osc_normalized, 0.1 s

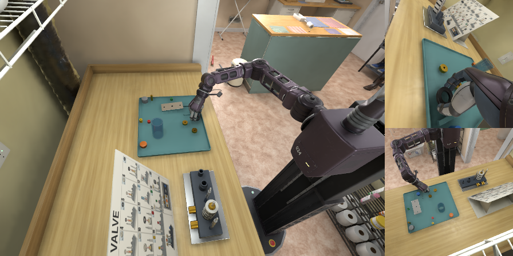R 463 -367 30, 0 0 -100, 68 73 0, 35, tips 12 14 105, 20 61 106, 5 62 105, -8 33 50, -18 33 45. Base. Camera 656 282 723, -17 -63 -76, -98 16 9

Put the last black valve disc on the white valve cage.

[0.053, 0.085, 0.101, 0.001, 0.000, -0.014, 0.50, 0.000, 0.000, 0.000, 0.001, 0.007, 0.002, 0.000, 0.000, 0.000, 0.001, 0.005, -0.009, 0.000, 0.000, 0.000, 0.000, 0.000, 0.000]
